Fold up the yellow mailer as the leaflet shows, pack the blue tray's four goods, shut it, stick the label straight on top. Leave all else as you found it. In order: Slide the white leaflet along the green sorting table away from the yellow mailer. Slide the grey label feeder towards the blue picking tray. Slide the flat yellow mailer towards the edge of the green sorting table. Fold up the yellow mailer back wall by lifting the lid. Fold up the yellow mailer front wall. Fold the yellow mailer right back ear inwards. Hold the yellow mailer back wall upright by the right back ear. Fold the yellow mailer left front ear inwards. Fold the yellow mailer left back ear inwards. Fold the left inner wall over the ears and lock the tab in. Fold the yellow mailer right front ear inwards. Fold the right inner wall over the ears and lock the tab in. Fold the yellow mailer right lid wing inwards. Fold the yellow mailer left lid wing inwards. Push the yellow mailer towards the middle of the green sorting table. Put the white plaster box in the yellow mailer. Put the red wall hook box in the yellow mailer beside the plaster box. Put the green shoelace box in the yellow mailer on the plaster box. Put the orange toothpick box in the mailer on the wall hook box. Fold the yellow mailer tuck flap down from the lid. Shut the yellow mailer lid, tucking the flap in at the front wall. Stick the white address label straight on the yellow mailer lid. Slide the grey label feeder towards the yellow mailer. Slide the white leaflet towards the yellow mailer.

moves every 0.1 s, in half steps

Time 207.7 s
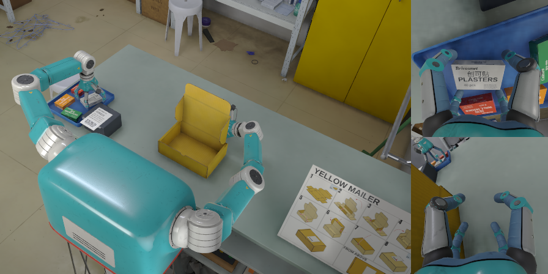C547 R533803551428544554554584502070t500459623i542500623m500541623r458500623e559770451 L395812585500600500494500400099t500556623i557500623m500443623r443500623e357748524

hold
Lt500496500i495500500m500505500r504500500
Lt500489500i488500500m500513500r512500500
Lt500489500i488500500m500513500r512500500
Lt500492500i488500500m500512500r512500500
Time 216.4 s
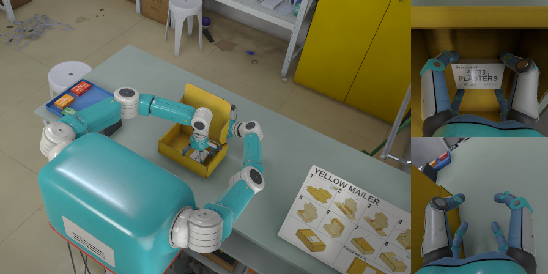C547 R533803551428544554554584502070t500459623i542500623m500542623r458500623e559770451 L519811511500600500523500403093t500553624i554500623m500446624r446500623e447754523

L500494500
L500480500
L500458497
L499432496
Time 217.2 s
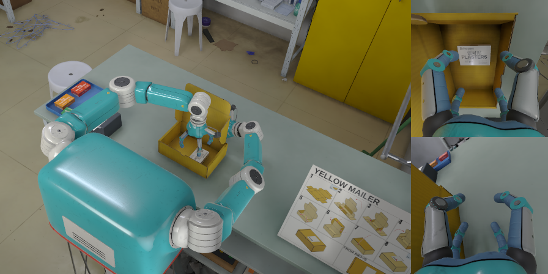C547 R533803551428544554553584502070t500459623i542500623m500542623r458500623e559770451 L514790510500600500523500403093t500553624i554500623m500446624r446500623e445744526

L411474494
L399486511
L398490527
L399492537
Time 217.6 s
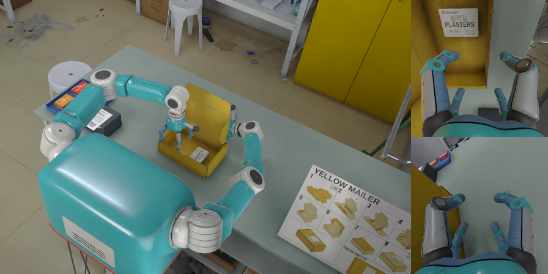C547 R533803551428544554554584502070t500459623i542500623m500542623r458500623e559770451 L492788514501600500523500403093t500553624i554500623m500446624r446500623e426744535

L400494544
L404494551
L407496554
L410496557
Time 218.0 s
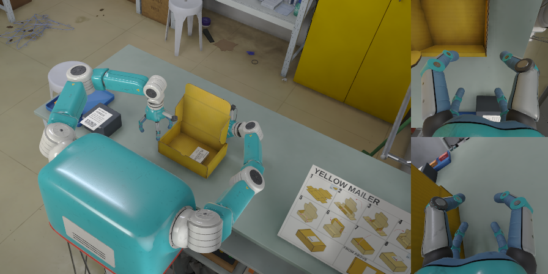C547 R533803551428544554553584502070t500459623i542500623m500542623r458500623e559770451 L472787525500600500523500403093t500553624i554500623m500446624r446500623e404743539

L411498561
L413498565
L414496567
L417496567
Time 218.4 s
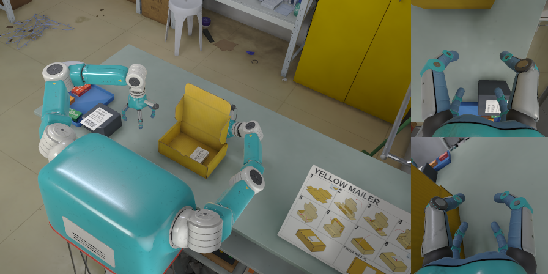C547 R533803551428544554553584502070t500459623i542500623m500542623r458500623e559770451 L454787539500600500523500403093t500553624i554500623m500446624r446500623e384742536

L417496567
L416496568
L417496569
L417496569501500501500
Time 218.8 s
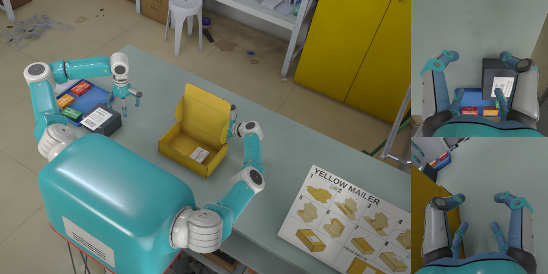C547 R533803551428544554554584502070t500459623i542500623m500542623r458500623e559770451 L436787554500600499523499403093t500553624i554500623m500446624r446500623e369739531

L418496568
L418496568
L417496569
L416498568
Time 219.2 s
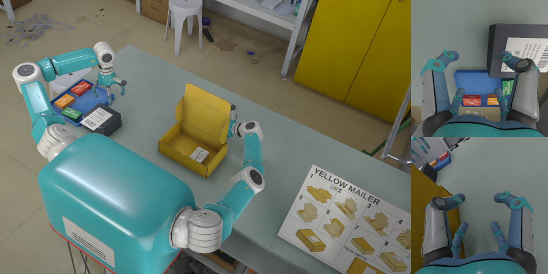C547 R533803551428544554554584502070t500459623i542500623m500542623r458500623e559770451 L419787570500600500523500403093t500553624i554500623m500446624r446500623e361737527

L417498567
L417498567
L418498568
L420510567
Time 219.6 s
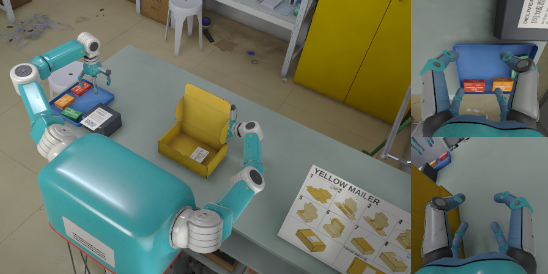C547 R533803551428544554554584502070t500459623i542500623m500542623r458500623e559770451 L401787585500600500523500403093t500553624i554500623m500446624r446500623e359737525

L421522565
L421530562
L426534558
L441528546
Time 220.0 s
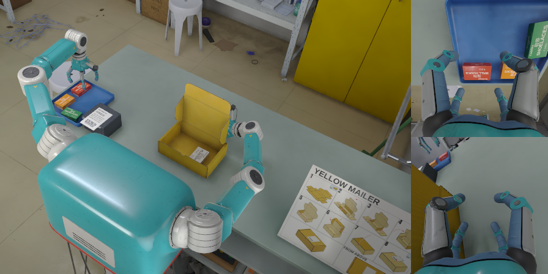C547 R533803551428544554554584502070t500459623i542500623m500542623r458500623e559770451 L385794598501600500523500403093t500553624i554500623m500446624r446500623e364741528

L460518533
L480506517
L493500504
hold
hold
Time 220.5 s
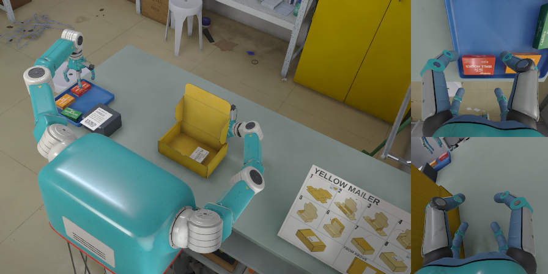C547 R533803551428544554554584502070t500459623i542500623m500542623r458500623e559770451 L381796602500600500523500403093t500553624i554500623m500446624r446500623e368743530

hold
hold
Le501512501
hold
Le503516503
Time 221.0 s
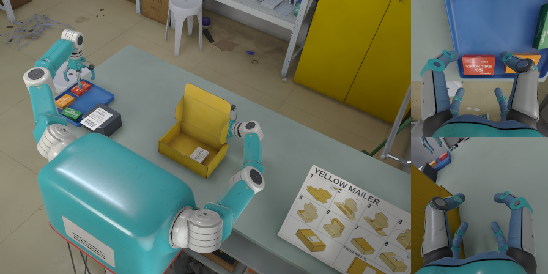C547 R533803551428544554554584502070t500459623i542500623m500542623r458500623e559770451 L381796602500600500523500403093t500553624i554500623m500446624r446500623e368744530

Lt500496500i497500500m500502500r503500500e504524501
L496504501496500496500t500488500i489500500m500510500r511500500
L491512503493500490500i488500500r511500500
L490516504493500487500i489500500m500511500r511500500
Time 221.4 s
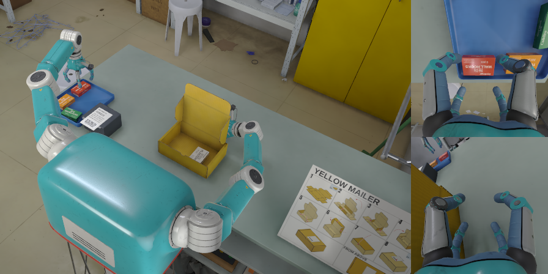C547 R533803551428544554554584502070t500459623i542500623m500542623r458500623e559769451 L381798602504600498523497403077t500544624i546500623m500453624r454500623e371748532

L489516508493500487500t500496500i495500500m500504500r505500500
L490520507493500487500i497500500m500505500r504500500
L496526501493500490500t500497499i494500499m500505499r505500499
L496532496t500499500i499500500m500503500r501500500e556500515
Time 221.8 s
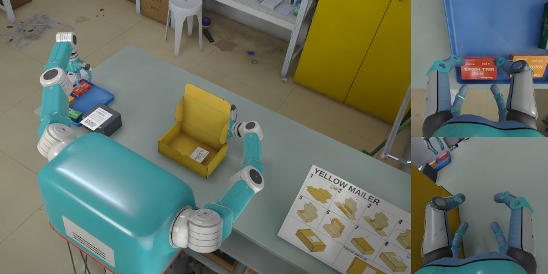C547 R533803551428544554554584502070t500459623i542500623m500542623r458500623e559769451 L379803604513599492523490403067t500540624i540500623m500459624r460500623e383747536

L497528497m500501500e524508505
L496520499t500501500r499500500
L500510500
L504508499m500499500e489506497
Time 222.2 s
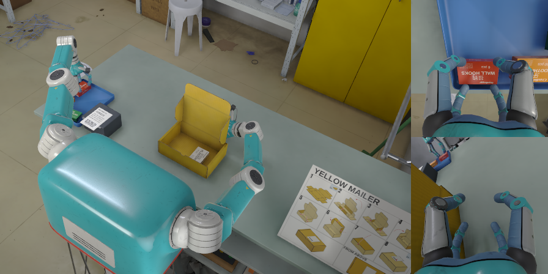C547 R533802551428544554554584502070t500459623i542500623m500542623r458500623e559770451 L379807603513599493523490403065t500540623i540500623m500461623r461500623e386748537

L507508496e469502494
L511506495e456500487
L516506490r500500501e458500488
L517506489
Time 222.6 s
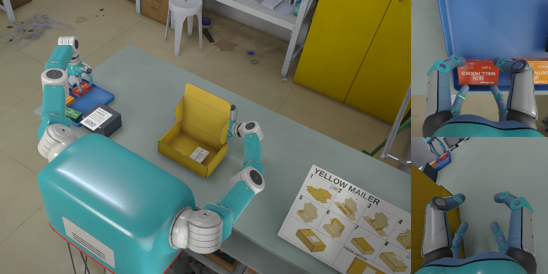C547 R533803551428544554553584502070t500459623i542500623m500542623r458500623e560770451 L381807603512599493523490403066t500540623i540500623m500461623r460500623e379748535

L514506489m500498501
L510504490
L507494493
L503482494t500503500i504500500m500495500r496500501
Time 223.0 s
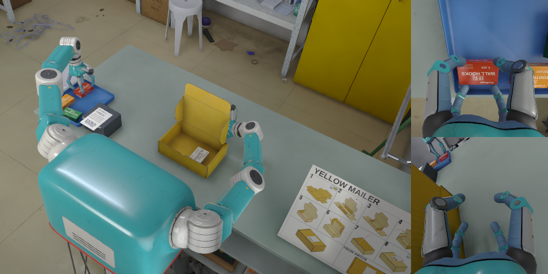C547 R533803551428544554554584502070t500459623i542500623m500542623r458500623e559770451 L383807602512599492523490403067t500540623i540500623m500460623r460500623e375747533

L500466497500498500500t500511500i511500500m500487500r488500500
L497454497504498504500i511500500m500489500r489500500
L497458497507500510500m500493500
L496468499510500516500
